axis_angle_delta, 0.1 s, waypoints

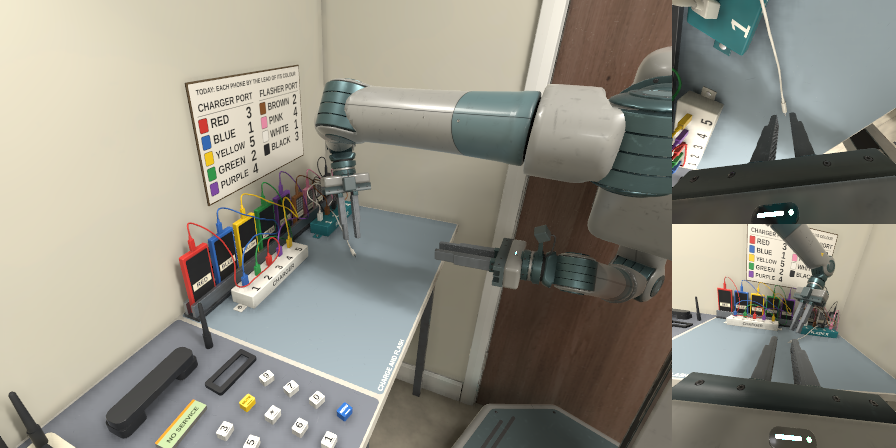R 371 133 113, 96 27 -10, 28 -96 1, 26. L 640 155 60, -33 18 -93, -47 -88 0, 22. Base. Camera 7 814 569, 64 -61 -46, -69 -72 -1

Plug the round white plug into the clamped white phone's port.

right position: 0.0 0.0 0.0
left position: -0.2 -0.2 -2.5; rotation: 0.49 0.87 -0.06 12.3
base: 0.0 -0.1 -0.1
